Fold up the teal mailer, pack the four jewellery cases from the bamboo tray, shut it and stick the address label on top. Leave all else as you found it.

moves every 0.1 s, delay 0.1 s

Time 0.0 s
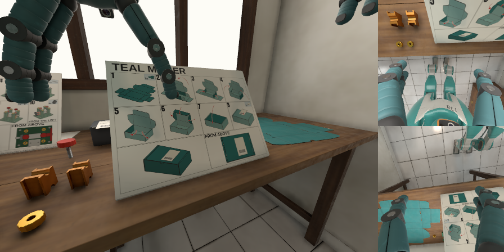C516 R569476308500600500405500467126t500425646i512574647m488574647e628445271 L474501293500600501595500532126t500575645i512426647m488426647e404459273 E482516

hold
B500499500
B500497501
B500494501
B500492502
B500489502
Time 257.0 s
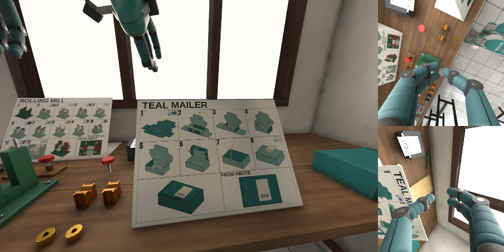C514 R477478346509553584491416554024t500479645i512520646m488520646e545453293 L417481313498600504546504411004t500511646i512490647m488490646e381439248 E496514

B494525509
B494523508
B495520508
B496517507
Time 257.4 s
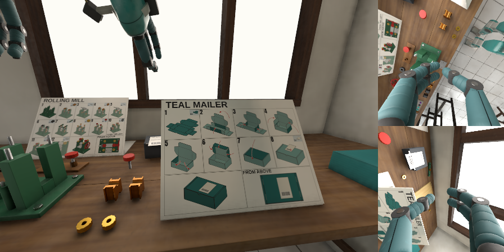C514 R477478346509553584491416554024t500479645i512520646m488520646e545453293 L417481313498600504546504411004t500511646i512490647m488490646e381439248 E496514

B496515506
B497512505
B498510504
B498507503
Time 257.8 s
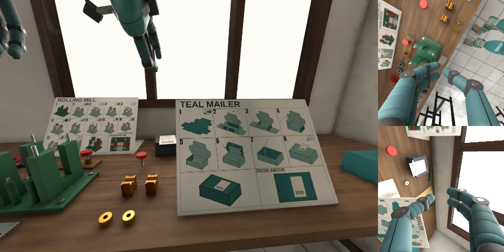C514 R477478346509553584491416554024t500479645i512520646m488520646e545453293 L417481313498600504546504411004t500511646i512490647m488490646e381439248 E496514

B499504502
hold
hold
hold
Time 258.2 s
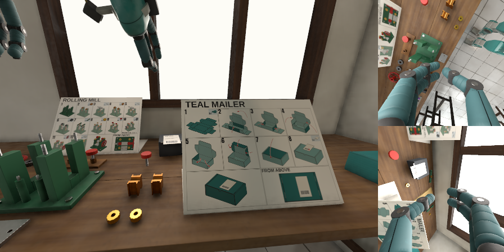C514 R477478346509553584491416554024t500479645i512520646m488520646e545453293 L417481313498600504546504411004t500511646i512490647m488490646e381439248 E496514

hold
hold
R501521507
R502543514
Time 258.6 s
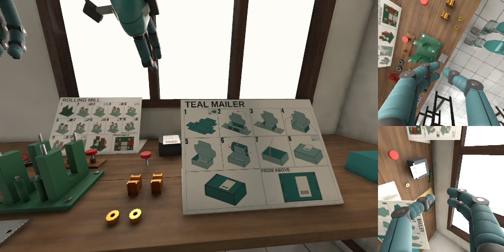C514 R477479346509553585491416553024t500479645i512520646m488520646e545453293 L417481313498600504546504411004t500511646i512490647m488490646e381439248 E496514

R503553517500501500500
R502550517
R502549516
R503550516501500500500e498532502
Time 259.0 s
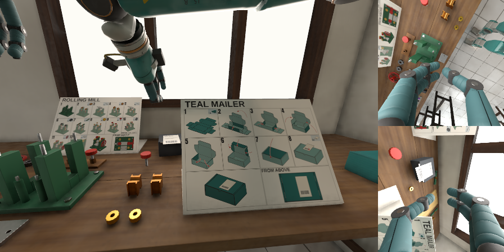C514 R478501354511552584491416553024t500479645i512520646m488520646e545464295 L417481313498600504546504411004t500511646i512490647m488490646e381439248 E496514

R503551516501501500500
R503551516
R502549515e491518498
R502544514e490514497
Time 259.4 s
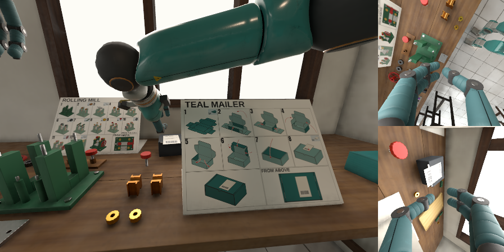C514 R480523361512552585492415553024t500479645i512520646m488520646e544477295 L417481313498600504546504411004t500511646i512490647m488490646e381439248 E496514

R501536512500500500500e489510497
R502530509e490508498
R501516505
R500505502500500500500
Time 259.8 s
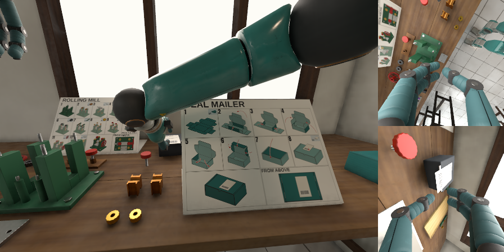C514 R480538366512551585491415552024t500479645i512520646m488520646e539481294 L417481313498600504546504411004t500511646i512490647m488490646e381439248 E496514

hold
hold
R500507507
R500515514
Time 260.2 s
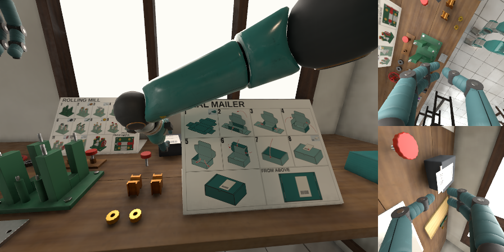C514 R480538366512551585491415552024t500479645i512520646m488520646e539482294 L417481313498600504546504411004t500511646i512490647m488490646e381439248 E496514

R499518517t500503499i500497499m500497499
R499516518t500502500i500499500m500499500
R500514520t500502500i500498500m500498500
R501512521i500500501
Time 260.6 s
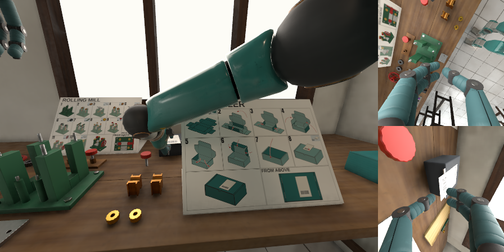C514 R480546374512551585491415552021t500481645i512518646m488519646e534488292 L417481313498600504546504411004t500511646i512490647m488490646e381439248 E496514

R501510519t500502500i500498500m500498500
R500509516t500500501i500500501m500500501
R500504510i500501500
R500501503t500499500i500501500
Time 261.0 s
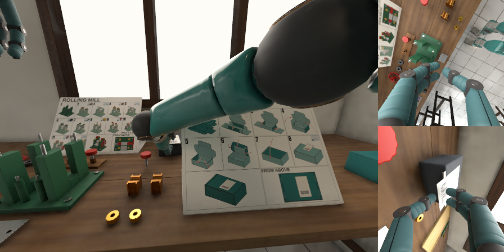C514 R481550382513551585491415553019t500482645i512518647m488518647e528493288 L417481313498600504546504411004t500511646i512490647m488490646e381439248 E496514

hold
Rt500505500i500495500m500494500
hold
R501500501t500505500i500495500m500493499
Rt500505500i500494500m500493499
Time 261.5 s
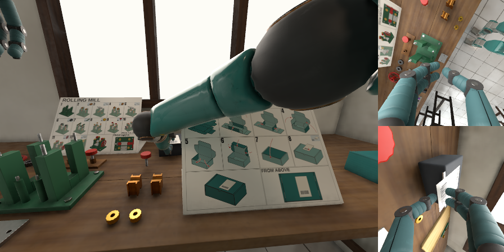C514 R481550382512551585491415552014t500484646i512515647m488515647e527494288 L417481313498600504546504411004t500511646i512490647m488490646e381439248 E496514

Rt500505500i500494500m500494500
Rt500505500i500494500m500495500
Rt500505500i500494500m500495500
Rt500502499i500498499m500499499
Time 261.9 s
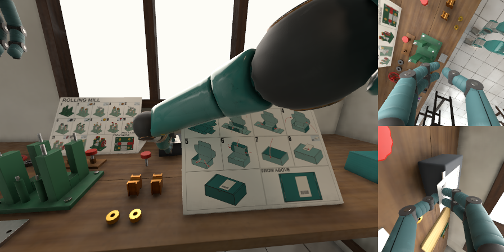C514 R481550382512551585491415552003t500490646i512510647m488508647e527494288 L417481313498600504546504411004t500511646i512490647m488490646e381439248 E496514

Rt500505497i500495497m500497498
Rm500497498
Rt500506498i500494498m500496499
Ri500494498m500496499
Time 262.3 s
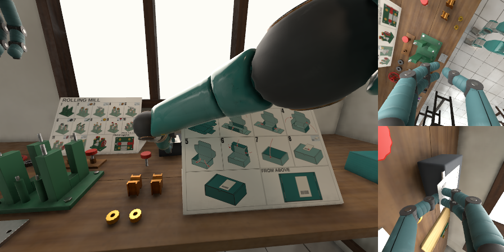C514 R481550382512551585491415552000t500491645i512509647m488506646e527494288 L417481313498600504546504411004t500511646i512490647m488490646e381439248 E496514

hold
hold
hold
hold
R500497500
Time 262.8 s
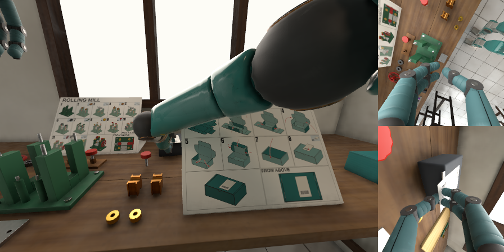C514 R481550382512551585491415552000t500492646i512509647m488506647e527494288 L417481313498600504546504411004t500511646i512490647m488490646e381439248 E496514

R500494500
R500490500
R500487499
R500483498
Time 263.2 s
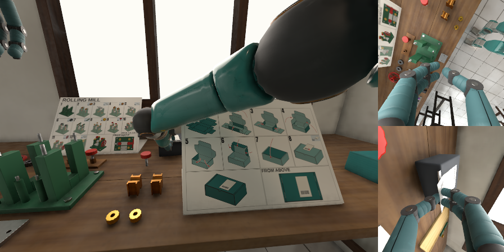C514 R481547382512551585491415552000t500492645i512508647m488507647e528492288 L417481313498600504546504411004t500511646i512490647m488490646e381439248 E496514

R501480497m500496498
R501477497
R501474496t500502499i500498499m500497499
R501473495m500498499
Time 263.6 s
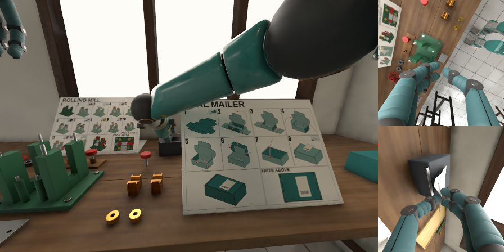C514 R481538381512551585491415552000t500493645i512507646m488506646e532486291 L417481313498600504546504411004t500511646i512490647m488490646e381439248 E496514

R501472495
R502473494
R502472492
R499467493
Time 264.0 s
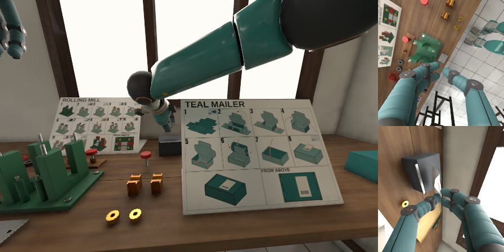C514 R482526378512551585491415552000t500492645i512507646m488506646e536477294 L417481313498600504546504411004t500511646i512490647m488490646e381439248 E496514

R496460494
R495455494
R494453494
R495451495
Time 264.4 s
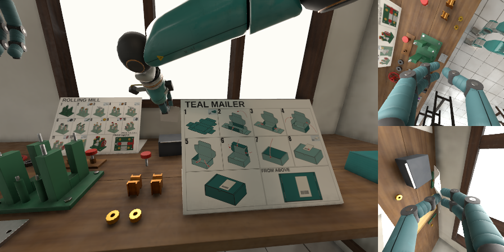C514 R480508375512551585492415552000t500492645i512507646m488506646e539466294 L417481313498600504546504411004t500511646i512490647m488490646e381439248 E496514

R495452495500500499500
R494452494
R494453494
R495457495
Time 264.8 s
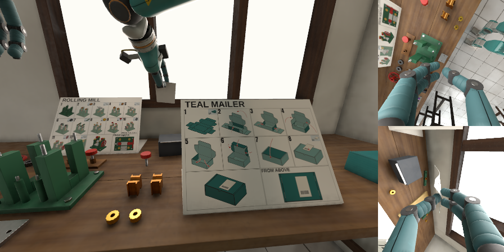C514 R477486373512552585491415553000t500492645i512507646m488506646e538455292 L417481313498600504546504411004t500511646i512490647m488490646e381439248 E496514

R496463496
R498480498
hold
R500500500501500500500
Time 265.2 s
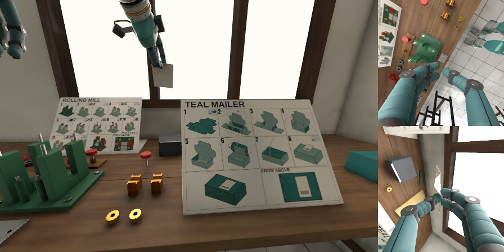C514 R476474371512552585491416553000t500492645i512507646m488506646e536447289 L417481313498600504546504411004t500511646i512490647m488490646e381439248 E496514

hold
hold
hold
B500499500
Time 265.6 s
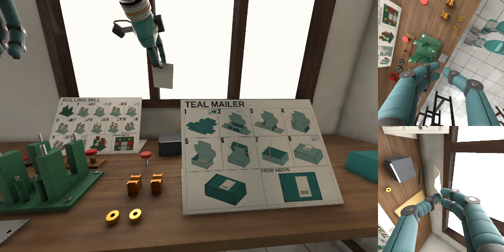C514 R476474371512551585491415552000t500492645i512507646m488506646e536447289 L417481313498600504546504411004t500511646i512490647m488490646e381439248 E496514

B500497499
B501494498
B501492497
B501490496
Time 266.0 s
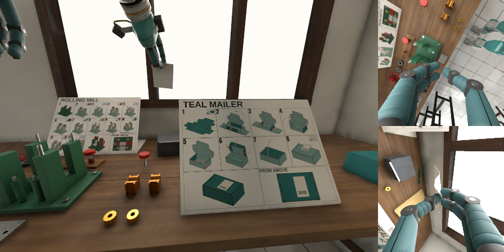C514 R476474371512551585491415552000t500492645i512507646m488506646e536447289 L417481313498600504546504411004t500511646i512490647m488490646e380439248 E496514

B501488496
R500500500 B501486495
B502484494
B502482494
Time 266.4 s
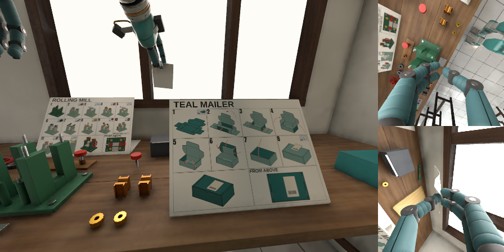C514 R476474371512551585491415552000t500492645i512507646m488506646e535447289 L417481313498600504546504411004t500511646i512490647m488490646e380439248 E496514

B502480493
B502478492
B502476491
B502475491
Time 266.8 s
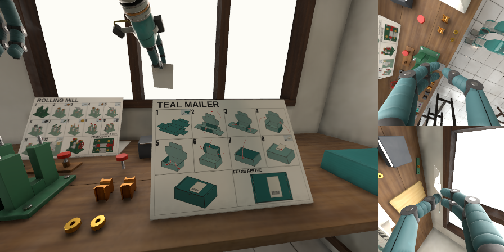C514 R476474371512551585491415552000t500492645i512507646m488506646e534447289 L417481313498600504546504411004t500511646i512490647m488490646e380439248 E496514

B503473491
B503471490
B503470489
B503469489
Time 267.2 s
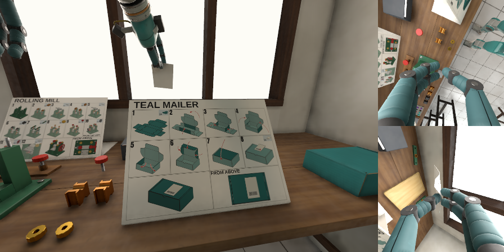C514 R476474371512551585491415552000t500492645i512507646m488506646e534447289 L417481313498600504546504411004t500511646i512490647m488490646e379439247 E496514

B503467489
B503466488
B503464487
B503463487
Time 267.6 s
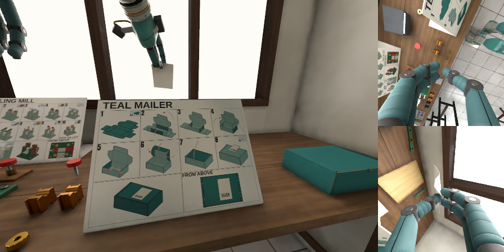C514 R476474371512551585491415552000t500492645i512507646m488506646e534447289 L417481313498600504546504411004t500511646i512490647m488490646e379439247 E496514

B503463487
B503462486
B504462486
B504461486
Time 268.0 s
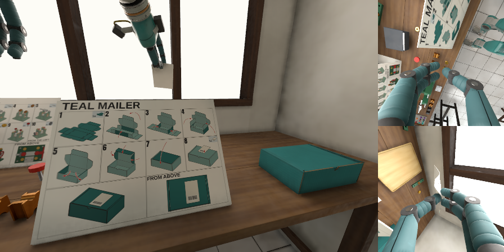C514 R476474371512551585491415552000t500492645i512507646m488506646e533447289 L417481313498600504546504411004t500511646i512490647m488490646e379439247 E496514

B504460486
B503460486
B503460486
B503459486
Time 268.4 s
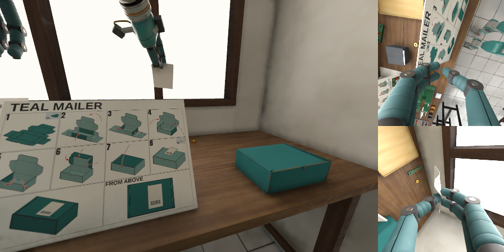C514 R476474371512551585491415552000t500492645i512507646m488506646e533447289 L417481313498600504546504411004t500511646i512490647m488490646e378439247 E496514

B504459485
B504460485
B504460486
B503460486
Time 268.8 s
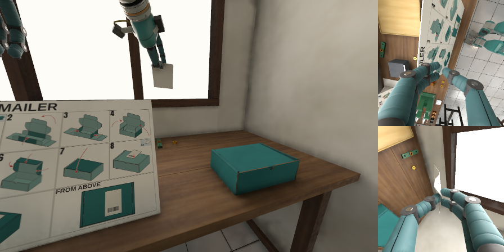C514 R476474371512551585491415552000t500492645i512507646m488506646e533447289 L417481313498600504546504411004t500511646i512490647m488490646e378439247 E496514

B503461486
B504462486
B504463487
B503463487
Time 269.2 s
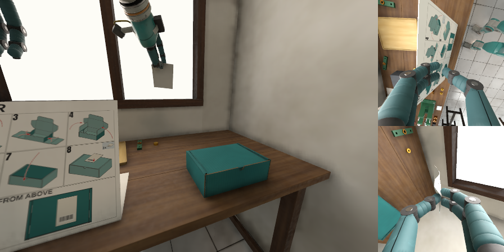C514 R476474371512551585491415552000t500492645i512507646m488506646e533447289 L417481313498600504546504411004t500511646i512490647m488490646e378439247 E496514

B503464487
B503465488
B503467489
B503468489
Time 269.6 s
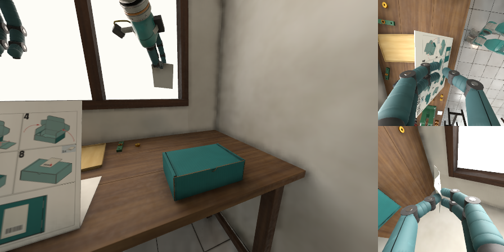C514 R476474371512551585491415552000t500492645i512507646m488506646e533447289 L417481313498600504546504411004t500511646i512490647m488490646e379439247 E496514

B503469489
Ri500499500 B503471489
B503472490
B502474491
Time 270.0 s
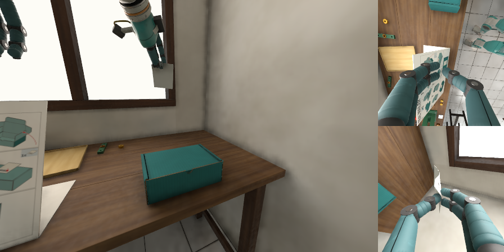C514 R476474371512551585491415552000t500492645i512507647m488506646e534447289 L417481313498600504546504411004t500511646i512490647m488490646e379439247 E496514

B502476491
B502477492
B502479493
B502481493
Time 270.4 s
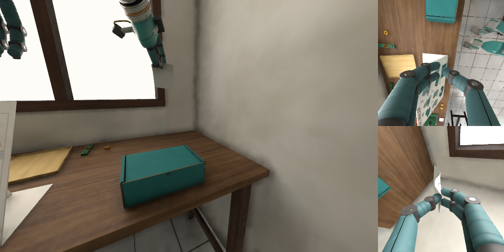C514 R476474371512551585491415552000t500493645i512508647m488506646e535447289 L417481313498600504546504411004t500511646i512490647m488490646e380439248 E496514

B502483494
B501485495
B501488496
B501490496
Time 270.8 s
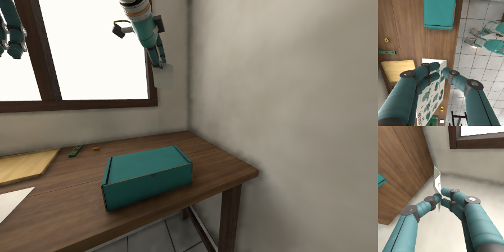C514 R476474371512551585491415552000t500493645i512508647m488506646e535447289 L417481313498600504546504411004t500511646i512490647m488490646e380439248 E496514

B501492497
B501494498
B501496498
hold
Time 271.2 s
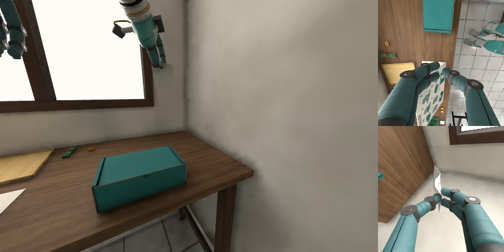C514 R476474371512551585491415552000t500493645i512508647m488506646e535447289 L417481313498600504546504411004t500511646i512490647m488490646e380439248 E496514

hold
hold
R500518490500498500500 L505518510
R501537481500495500500 L511535520
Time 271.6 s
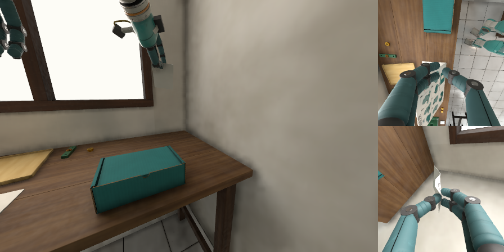C514 R476474371512551585491415552000t500493645i512508647m488506646e536447289 L417482313498600504546504411004t500511646i512490647m488490646e381439248 E496514

R501546479499493500500 L514543524499501500500
R499542478499491500500 L514542524
R496541476500491500500i500497499m500499500 L513542523501501500500
R495542476500492500500 L512542523501502500500e513515521
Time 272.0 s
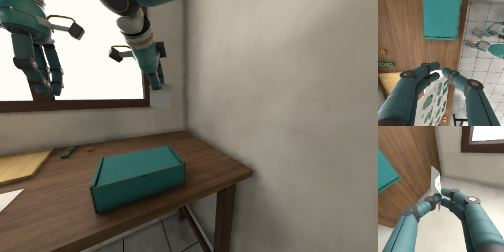C514 R475493361502551586485415551000t500493645i512508647m488506646e544452293 L423500324498600503545503411004t500511646i512490647m488490646e384445257 E496514

R494542477499493500500 L512541523e515515521
R494542477499493500500 L513541523e516518521
R493542477499494500500 L513540522500501500500e516520520
R493538478500496501500 L511536520e516519518
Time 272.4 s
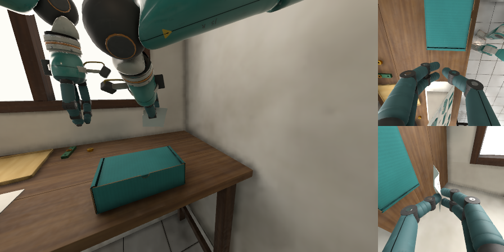C514 R472512351493551586479415549000t500492645i512507647m488506647e547460295 L428518334498600503543503410004t500511646i512490647m488490646e391452267 E496514

R494533481500497500500 L509530516
R495524486500498500500 L507522513
R497514492 L504512507
L501504502
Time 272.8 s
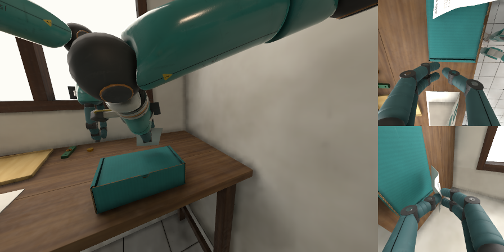C514 R470525344489551585478415548000t500492645i512507647m488506647e545467295 L432530340498600503543503410004t500511646i512490647m488490646e398460274 E496514

R500500500
hold
hold
hold
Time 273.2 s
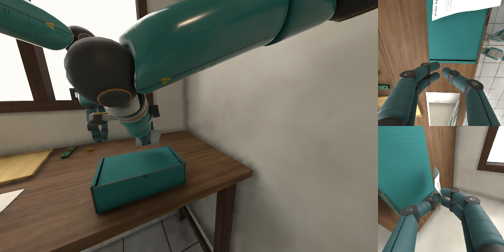C514 R469525344489551585478415548000t500492645i512507647m488506647e544468295 L432530341498600503543504410004t500511646i512490647m488490646e398460274 E496514

hold
R501500501i500498499m500497499
L501500500
hold
